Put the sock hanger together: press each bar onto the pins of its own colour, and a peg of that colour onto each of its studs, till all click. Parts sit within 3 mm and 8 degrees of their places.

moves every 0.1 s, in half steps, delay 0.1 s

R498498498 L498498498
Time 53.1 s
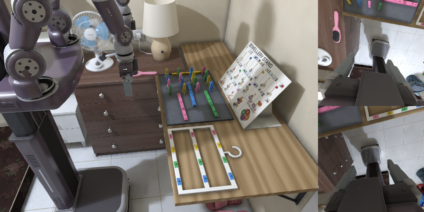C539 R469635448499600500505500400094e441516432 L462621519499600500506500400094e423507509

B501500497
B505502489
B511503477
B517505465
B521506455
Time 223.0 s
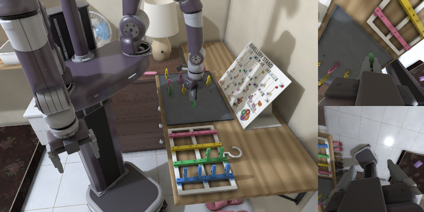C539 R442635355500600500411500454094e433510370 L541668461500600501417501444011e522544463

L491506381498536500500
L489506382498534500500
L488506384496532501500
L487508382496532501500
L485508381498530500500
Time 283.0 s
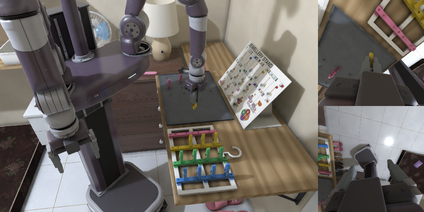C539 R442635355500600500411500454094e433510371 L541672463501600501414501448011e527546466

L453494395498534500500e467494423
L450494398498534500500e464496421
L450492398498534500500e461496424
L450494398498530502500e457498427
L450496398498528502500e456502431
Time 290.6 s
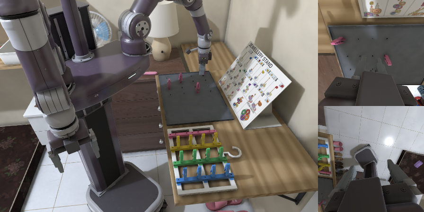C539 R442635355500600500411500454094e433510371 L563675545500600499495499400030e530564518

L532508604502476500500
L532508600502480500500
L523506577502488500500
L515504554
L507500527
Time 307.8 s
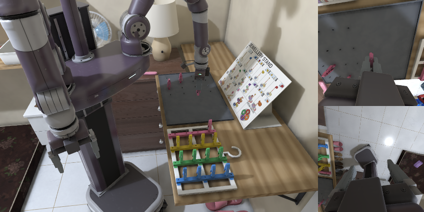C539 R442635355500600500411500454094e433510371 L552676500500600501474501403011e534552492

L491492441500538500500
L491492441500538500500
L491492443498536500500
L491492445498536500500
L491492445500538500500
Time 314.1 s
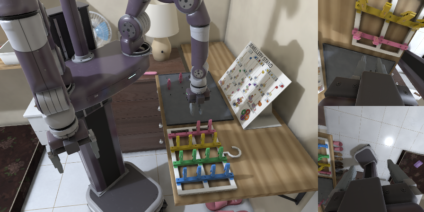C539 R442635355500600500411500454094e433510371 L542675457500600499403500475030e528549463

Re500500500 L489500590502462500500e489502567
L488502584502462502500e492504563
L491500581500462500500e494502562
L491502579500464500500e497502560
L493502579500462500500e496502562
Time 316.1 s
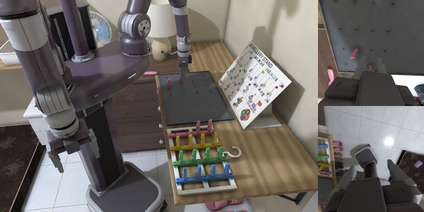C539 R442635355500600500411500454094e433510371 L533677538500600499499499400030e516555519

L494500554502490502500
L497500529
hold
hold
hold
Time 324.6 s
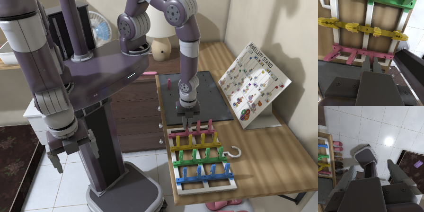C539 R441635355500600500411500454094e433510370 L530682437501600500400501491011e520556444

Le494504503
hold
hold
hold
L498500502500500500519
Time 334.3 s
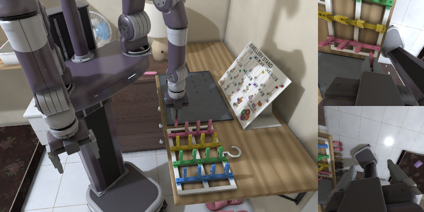C539 R441635354500600500411500454094e433510371 L517672437500600500400500490011e511545443

hold
hold
hold
hold
hold
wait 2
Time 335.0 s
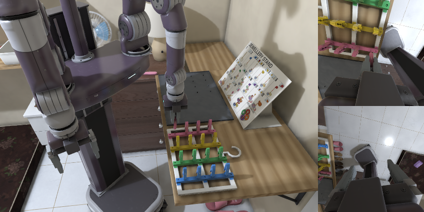C539 R441635354500600500411500454094e433510370 L517672436500600500400500491011e510546442

hold
L499498504
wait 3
Le505500495
hold
hold
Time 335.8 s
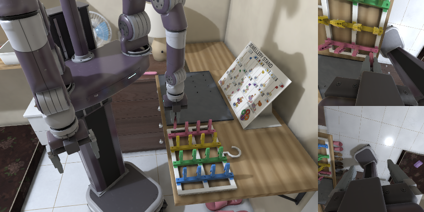C539 R441635355500600500411500454094e433510370 L517672436500600500400500491011e511546442

hold
hold
hold
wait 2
L498522502e510520490
L498542502e522540477
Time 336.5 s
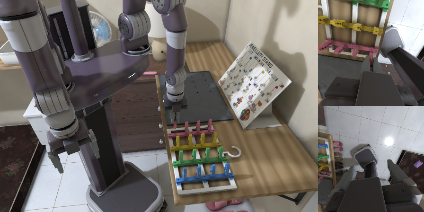C539 R441635355500600500411500454094e433510370 L517672436500600500400500491011e512547441

L498542502e522540475
L500528502e513528485
Re498502500 L500522502e505524495
L498520502
L496522503
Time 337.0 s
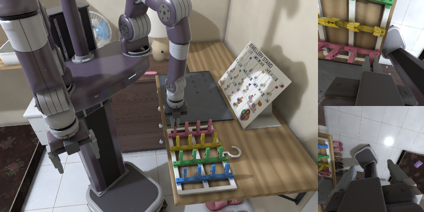C539 R442635354500600500411500454094e433510371 L517681436500600500400500491011e515554438

L498526502
L498520502
hold
L499510504
L499502504
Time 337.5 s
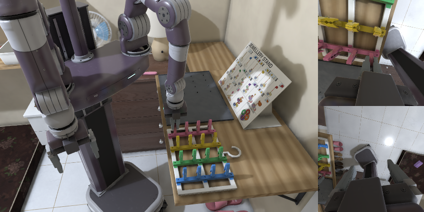C539 R441635355500600500411500454094e433510371 L517682436500600500400500491011e515556437

hold
L496500503
hold
hold
L498500502500500500529
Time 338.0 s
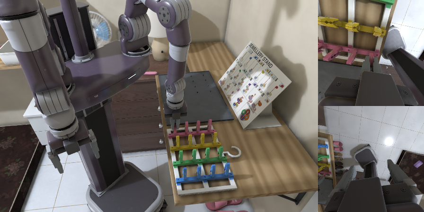C539 R441635354500600500411500454094e433510371 L517682436500600500400500491011e515555437

hold
hold
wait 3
L498496502
L498478502
Re500500498 L498456502e495458505
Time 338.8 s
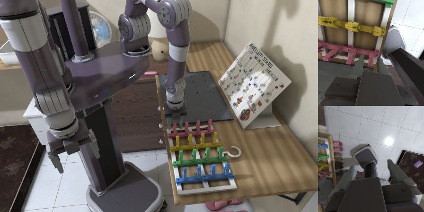C539 R442635354500600500411500454094e433510371 L517682436500600500400500491040e515554438

Re502500498 L500428500e497430505
Re502500500 L500410502e493412507
Re498500500 L500400502e481404520
Re498502502 L500404502e478408525
Re499500504 L498420502e487424515
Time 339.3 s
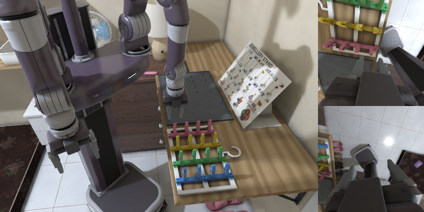C539 R442635354500600500411500454094e433510371 L517661436500600500400500491040e511532442

Re499500504 L498444502e496446503
L500470500e500472500
Le502490498
hold
hold
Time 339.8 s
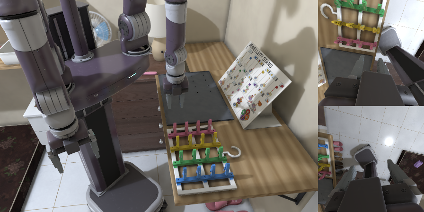C539 R442635354500600500411500454094e433510371 L517651436500600500400500491040e511525442

hold
hold
hold
L498498502
hold
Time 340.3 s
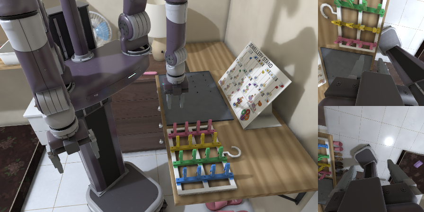C539 R441635355500600500411500454094e433510371 L517651436500600500400500491040e511525442

hold
hold
hold
hold
hold
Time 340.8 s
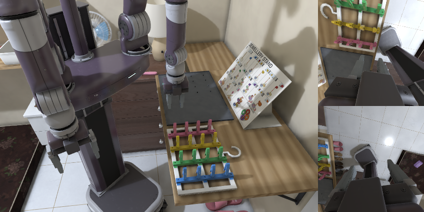C539 R442635354500600500411500454094e433510371 L517651436500600500400500491040e511525442

done
